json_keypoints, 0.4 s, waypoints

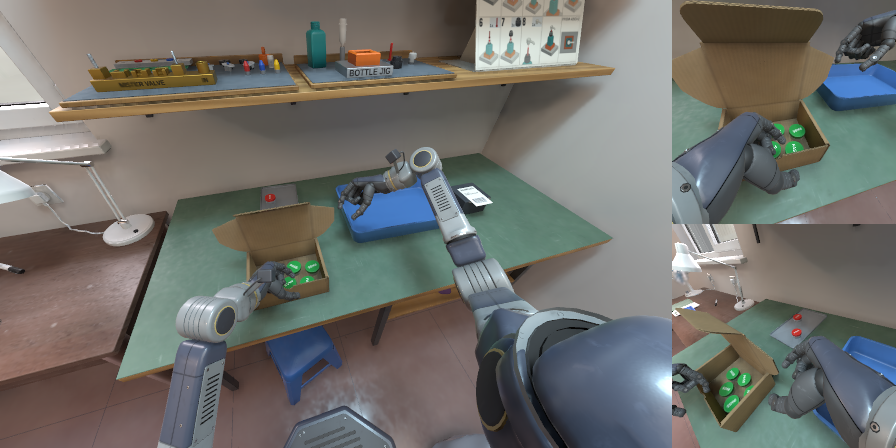R 582 -196 194, -28 64 -71, 93 37 -3, 29, tips 15 17 124, 15 77 126, 7 43 75, -10 41 66, -22 39 60. L 441 -5 104, 3 -62 -78, -100 -4 0, 29, tips 15 -17 124, 15 -77 125, 6 -44 74, -10 -40 66, -22 -39 59. Base. Head -16 44. Camera 112 -24 622, 69 -20 -70, -28 -96 0
{"right": {"points": [616.2, -273.0, 279.5, 559.5, -204.9, 195.1, 604.7, -186.7, 193.4], "thumb": [15.0, 16.6, 124.2], "index": [15.0, 77.3, 125.8], "middle": [6.6, 43.3, 74.6], "ring": [-9.8, 40.5, 66.1], "little": [-21.6, 39.1, 59.6]}, "left": {"points": [438.0, 70.1, 197.7, 417.0, -5.6, 103.7, 465.7, -3.5, 103.8], "thumb": [15.0, -16.7, 124.3], "index": [14.7, -77.2, 125.2], "middle": [6.3, -43.7, 74.1], "ring": [-9.7, -39.9, 66.0], "little": [-21.6, -38.7, 59.0]}, "base": [0.0, 0.0, 0.000], "head": [-0.282, 0.767]}

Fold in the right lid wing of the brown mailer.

{"right": {"points": [632.9, -280.1, 256.8, 577.6, -211.0, 172.1, 623.0, -192.0, 172.2], "thumb": [15.1, 16.7, 124.2], "index": [15.1, 77.6, 125.7], "ring": [-9.9, 40.8, 66.2], "little": [-21.3, 39.3, 60.3]}, "left": {"points": [438.6, 61.9, 196.8, 415.1, -7.8, 98.9, 464.3, -7.0, 98.9], "thumb": [15.1, -16.8, 124.3], "index": [15.0, -77.6, 124.9], "middle": [6.2, -43.7, 74.2], "ring": [-9.8, -39.9, 65.6], "little": [-21.4, -38.7, 59.0]}, "base": [0.0, -0.1, 0.000]}
